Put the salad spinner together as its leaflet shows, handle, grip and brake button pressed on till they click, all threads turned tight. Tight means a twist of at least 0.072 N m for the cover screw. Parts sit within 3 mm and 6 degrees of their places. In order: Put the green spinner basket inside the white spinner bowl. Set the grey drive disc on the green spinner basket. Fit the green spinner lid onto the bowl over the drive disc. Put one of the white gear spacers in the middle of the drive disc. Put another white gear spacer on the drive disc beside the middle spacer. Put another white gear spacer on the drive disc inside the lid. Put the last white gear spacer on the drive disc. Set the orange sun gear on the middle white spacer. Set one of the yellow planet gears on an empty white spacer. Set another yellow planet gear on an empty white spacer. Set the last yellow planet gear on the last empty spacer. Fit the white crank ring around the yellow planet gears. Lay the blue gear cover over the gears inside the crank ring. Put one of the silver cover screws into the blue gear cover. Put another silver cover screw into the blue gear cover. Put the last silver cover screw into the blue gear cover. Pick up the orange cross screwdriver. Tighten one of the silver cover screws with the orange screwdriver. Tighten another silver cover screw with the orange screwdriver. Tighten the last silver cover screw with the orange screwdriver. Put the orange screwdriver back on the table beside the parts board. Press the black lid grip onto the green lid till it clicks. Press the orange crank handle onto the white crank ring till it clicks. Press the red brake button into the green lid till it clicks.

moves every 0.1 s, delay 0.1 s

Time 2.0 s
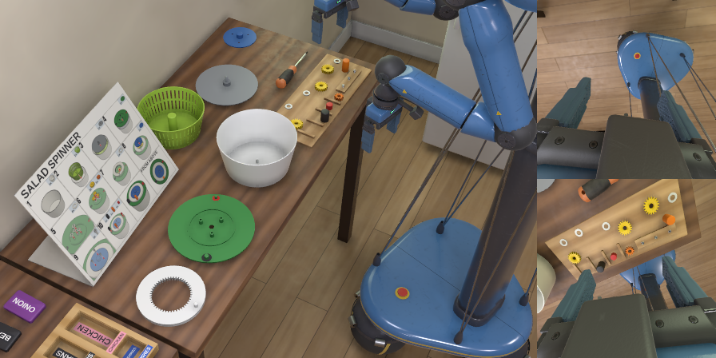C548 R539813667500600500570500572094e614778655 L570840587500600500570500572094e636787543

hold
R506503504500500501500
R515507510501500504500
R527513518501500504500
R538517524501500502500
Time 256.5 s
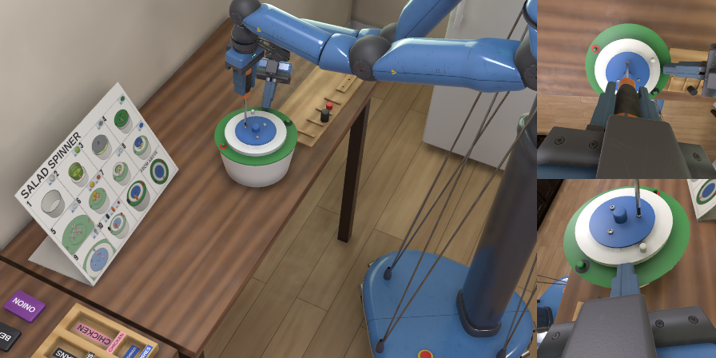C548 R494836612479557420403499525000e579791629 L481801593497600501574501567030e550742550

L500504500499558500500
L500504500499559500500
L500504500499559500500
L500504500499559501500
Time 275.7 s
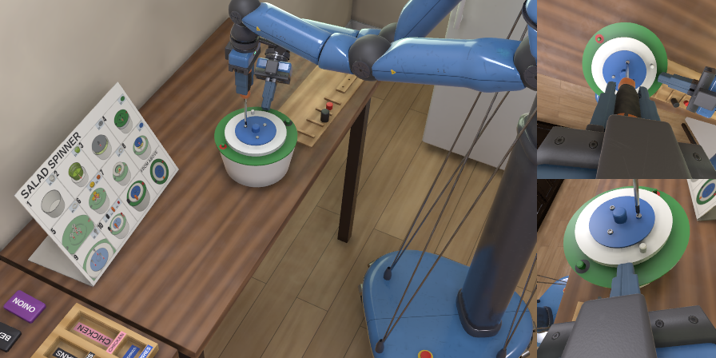C548 R494836612479557420403499525000e579791629 L482800592498600501522500598030e551743550

L500501500500444499500
L500500501501443499500
L500500500501443499500
L500500500501443500500
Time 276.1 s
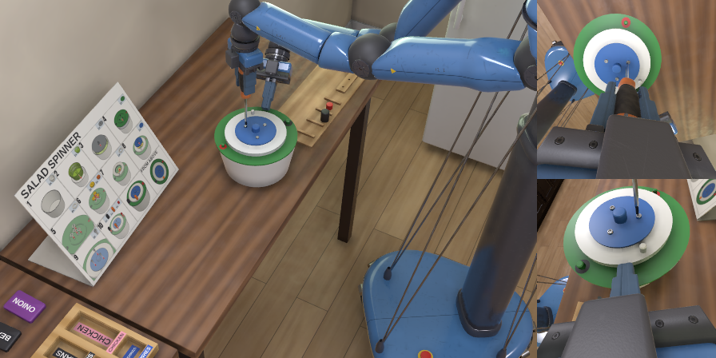C548 R494836612479557420403499525000e579791629 L482801592499600500440499580030e550742550

L500501501501447500500
L500505501500467499500
L499507501500493500500
L499506500500523500500
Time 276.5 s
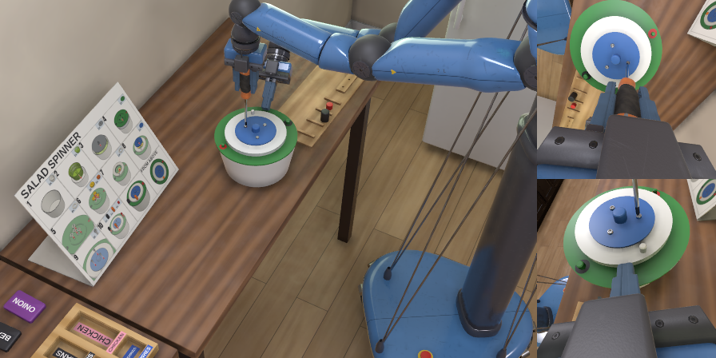C548 R494836612479557420403499525000e579791629 L482801592499600500402499521030e550742550

L499504500499546500500
L499504500499556500500
L498504500499558500500
L498504500499558500500
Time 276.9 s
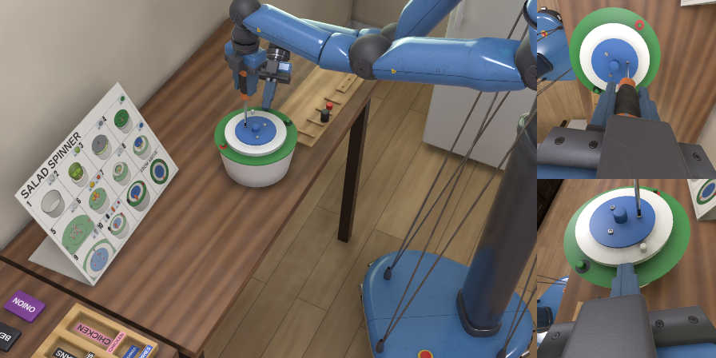C548 R494836612479557420403499525000e579791629 L482802592498600500436499577030e551742550

L499504500499559500500
L499504501499559500500
L499504501499559500500
L499504501499558500500
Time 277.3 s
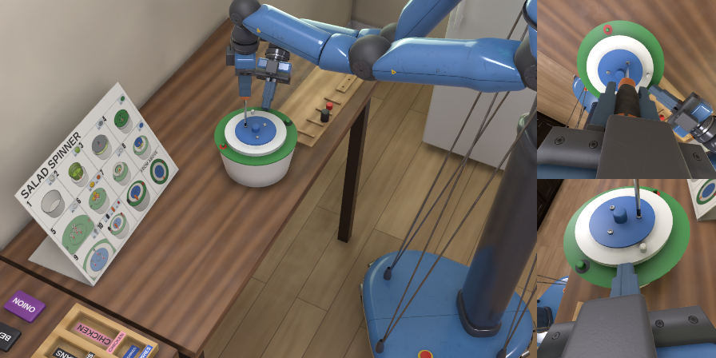C548 R494836612479557420403499525000e579791629 L481802592498600501518500598030e550742550

L499504501499554500500
L499504500499535500500
hold
hold
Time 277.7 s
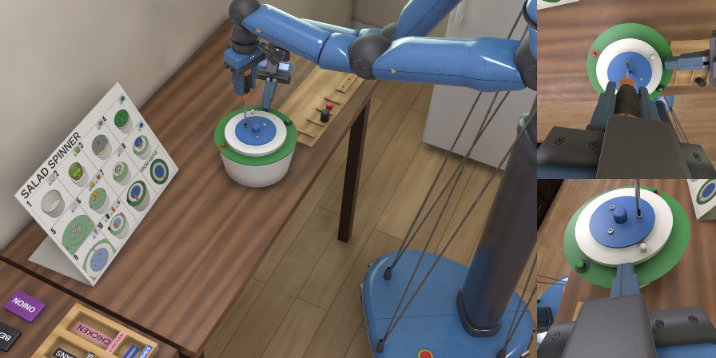C548 R494836612479557420403499525000e579791629 L481802593497600501572501569030e550742550

hold
L500503500499522500500
L500503501499540500500
L499503500499529500500
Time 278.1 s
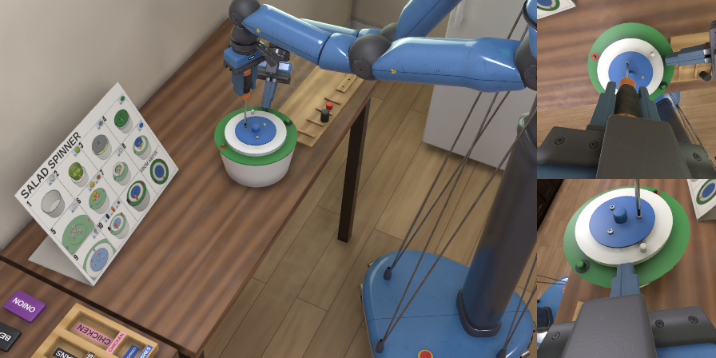C548 R494836612479557420403499525000e579791629 L481802593497600501585502552030e551742550

hold
L499503500500503500500
hold
hold
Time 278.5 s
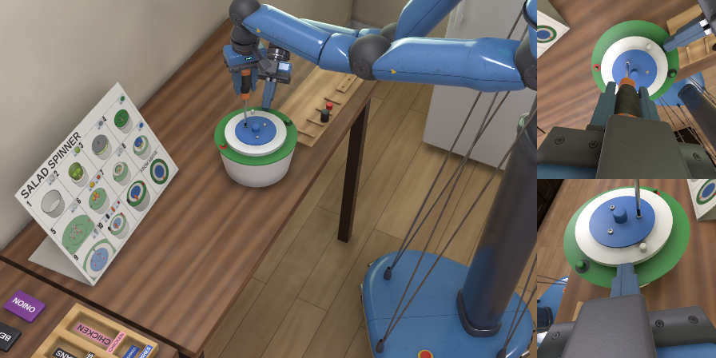C548 R494836612479557420403499525000e579791629 L481802593497600502593502537030e551742550

L499503500499521500500
L500503500499539500500
L500503500499529500500
L499503500499511500500
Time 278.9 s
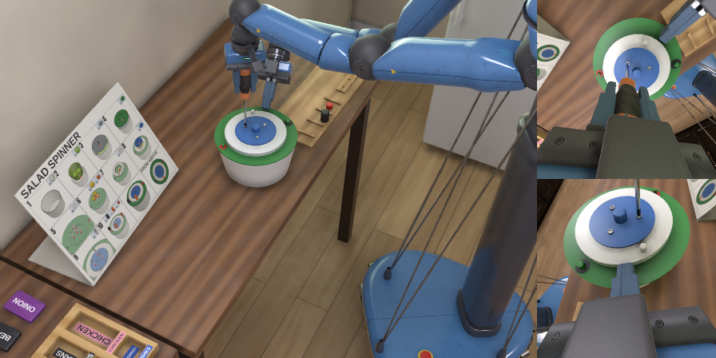C548 R494836612479557420403499525000e579791629 L481802593497600502600502504030e551743550

hold
hold
L500503500499522500500
L500503500499540500500
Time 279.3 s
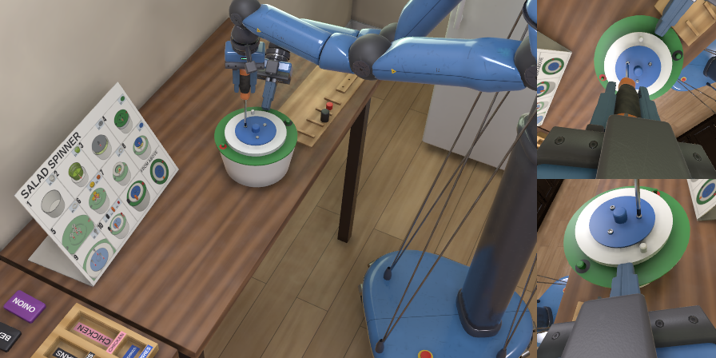C548 R494836612479557420403499525000e579791629 L481802593497600502600503495030e551742550

L500503500499529500500
hold
L499503500500502499500
hold
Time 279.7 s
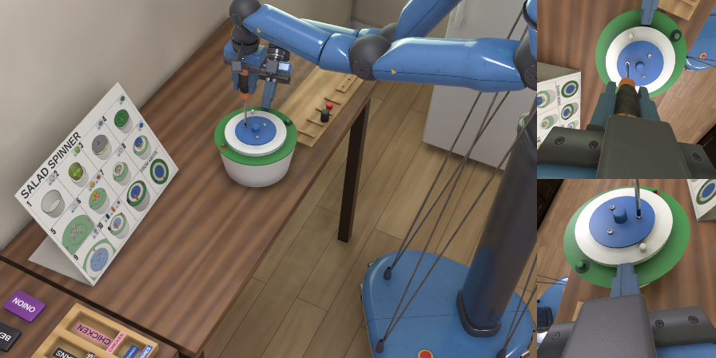C548 R494836612479557420403499525000e579791629 L482802593498600502593503462030e550742550

hold
L500503500499522500500
L500503500499540500500
L500503500499529500500
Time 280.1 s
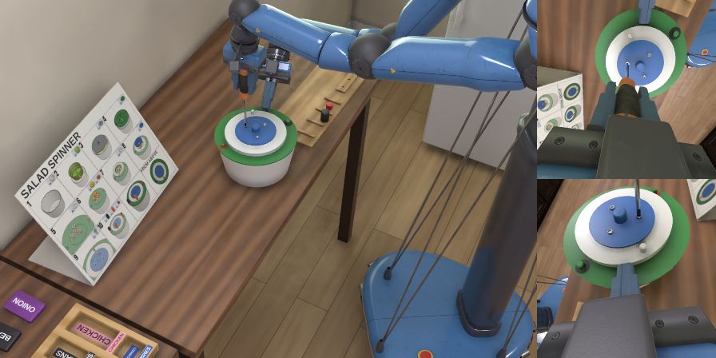C548 R494836612479557420403499525000e579791629 L482802593498600502587503451030e550742550

L500503500500511500500
hold
hold
L500503500499522500500
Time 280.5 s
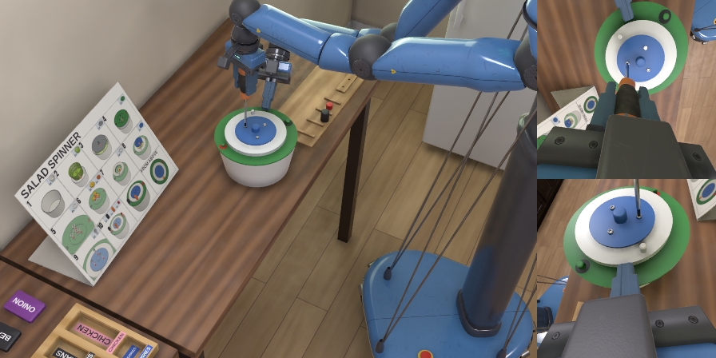C548 R494836612479557420403499525000e579791629 L482802593498600502571503430030e551742550

L500503500499540500500
L500503500499529500500
hold
L499503500500502499500
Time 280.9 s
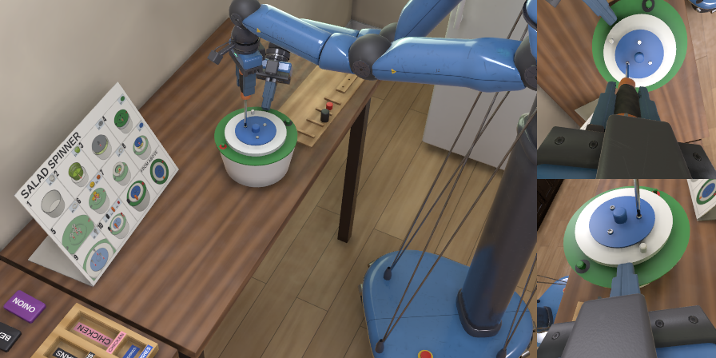C548 R494836612479557420403499525000e579791629 L482802593498600502541502409030e551742550

hold
hold
L500503500500522500500
L500503500499540500500
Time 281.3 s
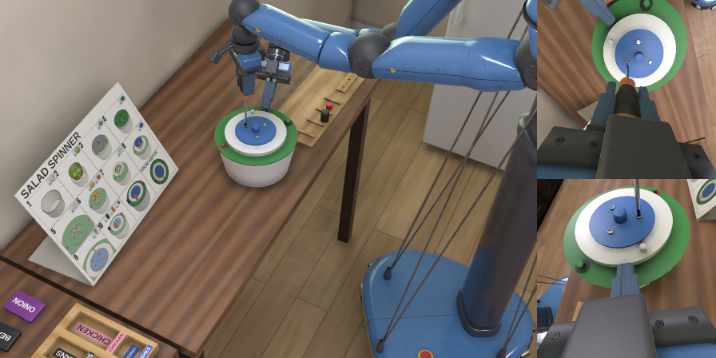C548 R494836612479557420403499525000e579791629 L482802593499600502536502407030e550742550

L500503500499529500500
L500503500500511500500
hold
hold
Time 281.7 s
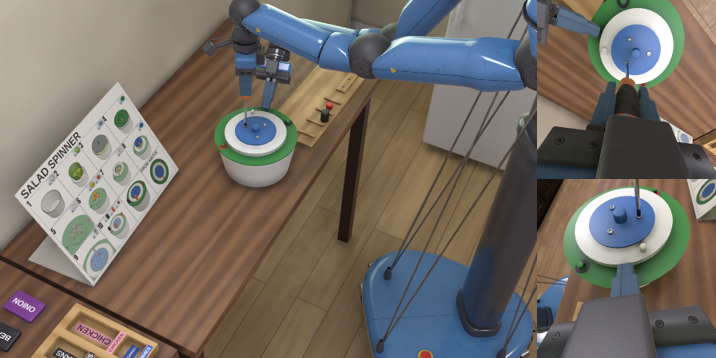C548 R494836612479557420403499525000e579791629 L482802593499600502503502400030e551742550

L499499500500497499500
L499496500500491499500
L499495500500472499500
L498498501501454500500
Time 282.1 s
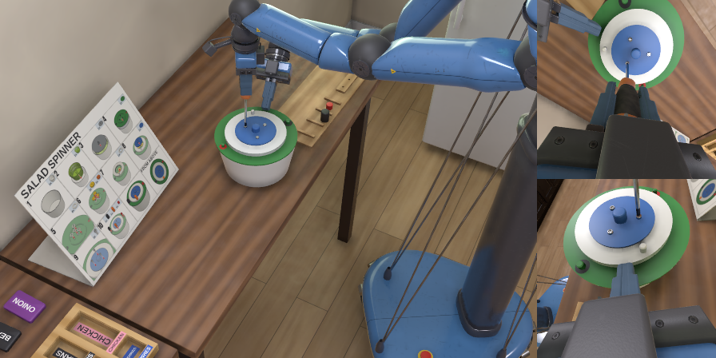C548 R494836612479557420403499525000e579791629 L482801593499600502514502401030e550742550

L498500501501446500500
L498500500501443499500
L498499500501443499500
L498500500501443499500
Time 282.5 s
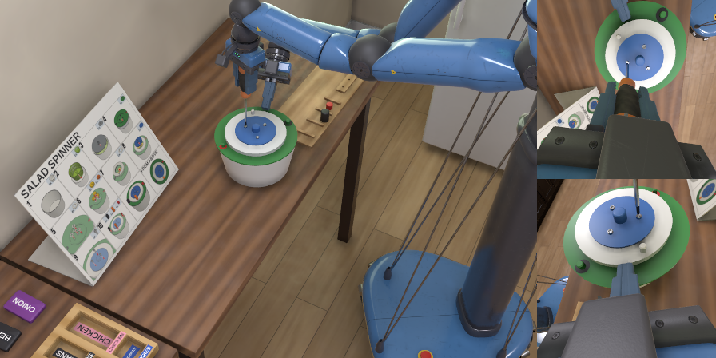C548 R494836612479557420403499525000e579791629 L482801593498600502582503443030e551742550

L499501500501443499500
L498500500501443499500
L499500499501443499500
L499500499500443499500
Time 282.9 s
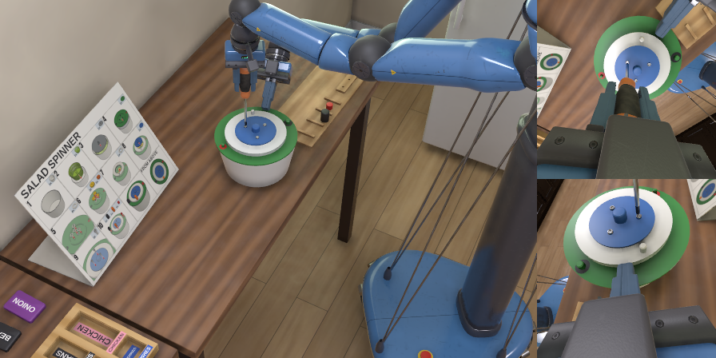C548 R494836612479557420403499525000e579791629 L481801593498600502599502515030e551742550

L499501499500444499500
L499500500501444499500
L500500500501443499500
L500500499501443499500
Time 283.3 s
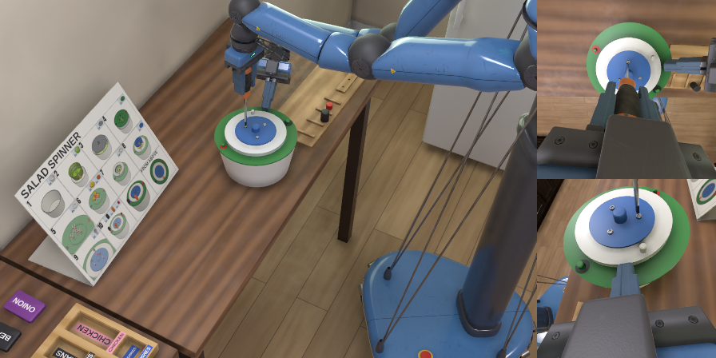C548 R494836612479557420403499525000e579791629 L482801592498600501543500590030e550742550

L500500500501443500500
L500501500501443500500
L500500500501443499500
L500500500501443499500
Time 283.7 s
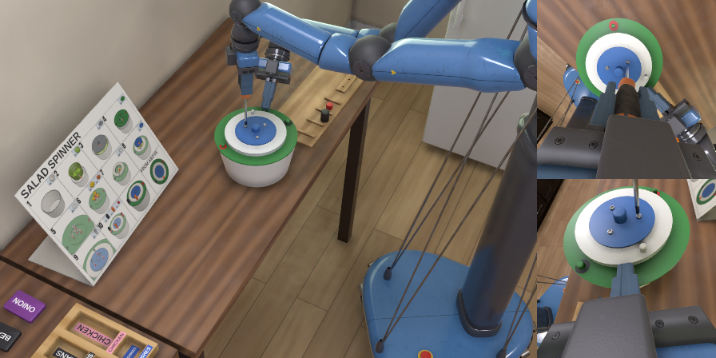C548 R494836612479557420403499525000e579791629 L482801592498600500470499595030e551743550

L499500500501443499500
L500501501501444499500
L500500501501443499500
L500501501501447499500
